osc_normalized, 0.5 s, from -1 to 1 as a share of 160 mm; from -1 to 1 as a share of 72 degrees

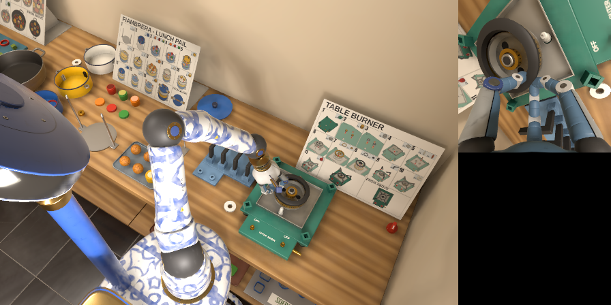R 469 -66 965, 16 -28 -95, -44 84 -33, 3, tips 0 -21 147, 3 1 142, -3 1 143. Base. Camera -162 -278 2079, 49 31 -81, 54 -84 1

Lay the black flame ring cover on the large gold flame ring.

[0.000, -0.002, -0.034, 0.000, 0.000, 0.000, 0.73, 0.000, 0.000, 0.000, 0.000, 0.000, 0.000, 0.000, 0.000, 0.000, 0.000, 0.000, 0.000]
